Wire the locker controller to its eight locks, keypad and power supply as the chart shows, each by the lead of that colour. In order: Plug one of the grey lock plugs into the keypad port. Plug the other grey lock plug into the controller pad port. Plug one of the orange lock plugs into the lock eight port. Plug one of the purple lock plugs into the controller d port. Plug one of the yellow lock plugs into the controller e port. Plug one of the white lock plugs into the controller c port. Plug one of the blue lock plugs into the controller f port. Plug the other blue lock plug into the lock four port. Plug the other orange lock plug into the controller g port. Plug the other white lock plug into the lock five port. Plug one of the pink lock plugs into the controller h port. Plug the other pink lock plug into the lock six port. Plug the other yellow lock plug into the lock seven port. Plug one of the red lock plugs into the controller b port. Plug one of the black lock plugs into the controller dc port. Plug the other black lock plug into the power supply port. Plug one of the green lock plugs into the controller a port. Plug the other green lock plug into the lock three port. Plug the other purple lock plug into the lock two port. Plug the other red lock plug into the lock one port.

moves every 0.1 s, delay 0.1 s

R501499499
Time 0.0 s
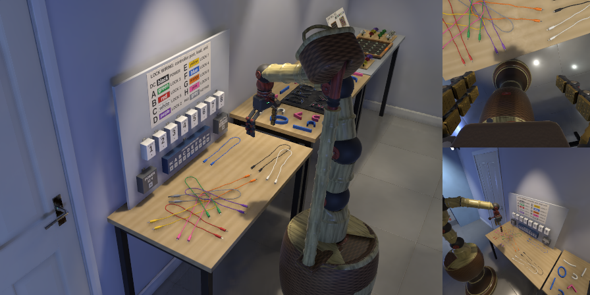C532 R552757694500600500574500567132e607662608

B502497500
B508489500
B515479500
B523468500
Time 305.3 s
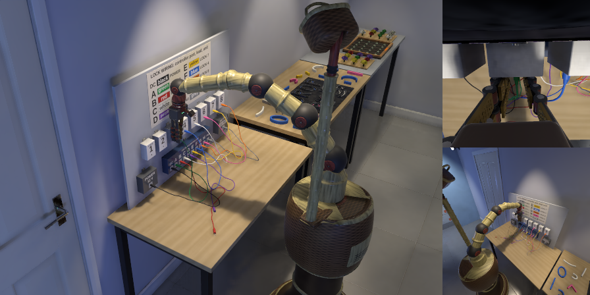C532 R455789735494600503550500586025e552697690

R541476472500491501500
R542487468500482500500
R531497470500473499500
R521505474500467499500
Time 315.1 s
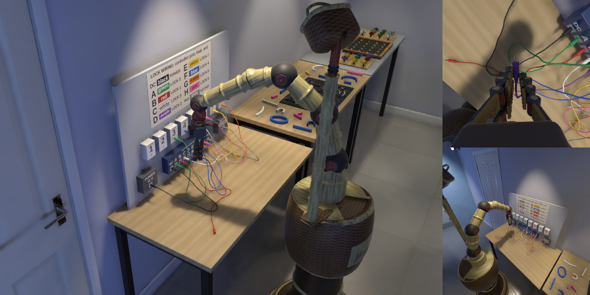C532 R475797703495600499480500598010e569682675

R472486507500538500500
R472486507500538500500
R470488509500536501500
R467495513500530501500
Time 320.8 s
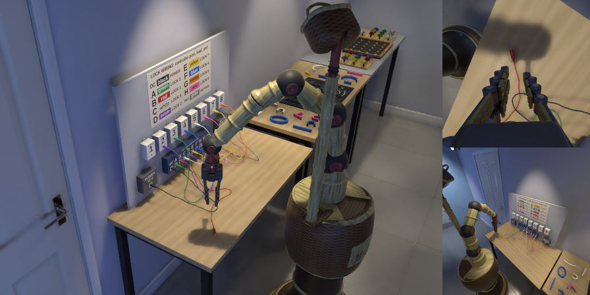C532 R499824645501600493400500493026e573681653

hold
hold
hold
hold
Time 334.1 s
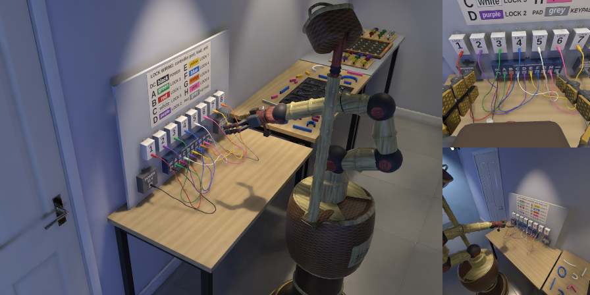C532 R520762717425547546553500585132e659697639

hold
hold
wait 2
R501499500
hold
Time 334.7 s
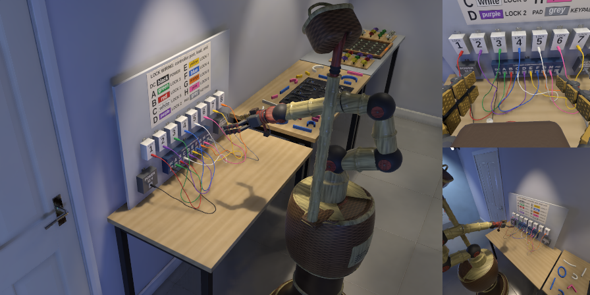C532 R520763718425547546553500585132e659697639

hold
hold
R508498510500505501500
R514498520500510501500
R517497524500512500500e504521497
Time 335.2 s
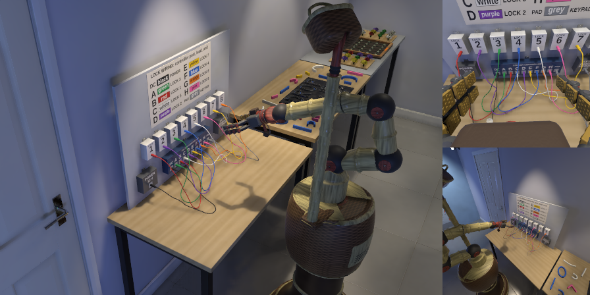C532 R521763720427546550556500583132e660703638

R516497522500512500500
R510498514e500509500
Re500503500
R503498501500501500500
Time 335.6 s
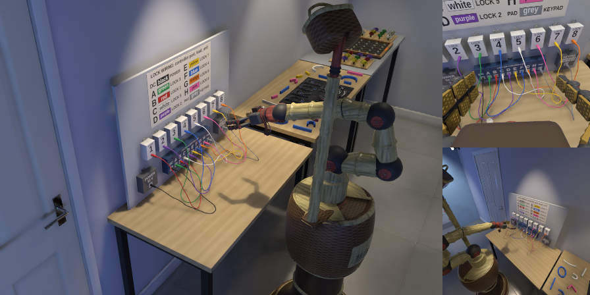C532 R525762727433547558566501575132e660706638

hold
hold
hold
hold
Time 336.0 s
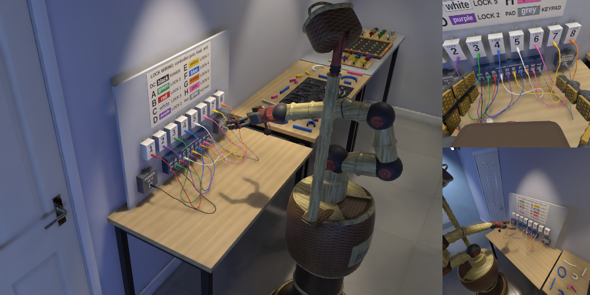C532 R526763727434547559567501575132e660706638

hold
hold
hold
hold
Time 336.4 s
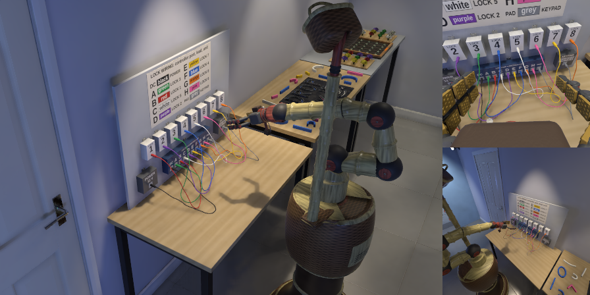C532 R526763727434547559567501575132e660707638

hold
hold
hold
hold
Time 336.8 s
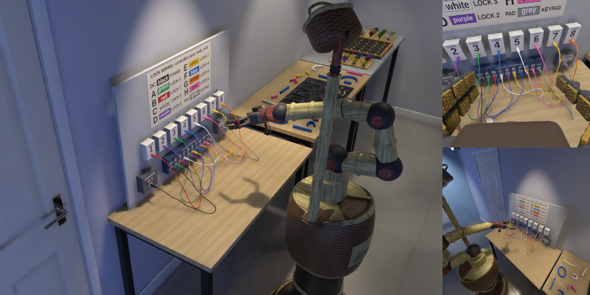C532 R526763727434547559567501575132e660707638

done
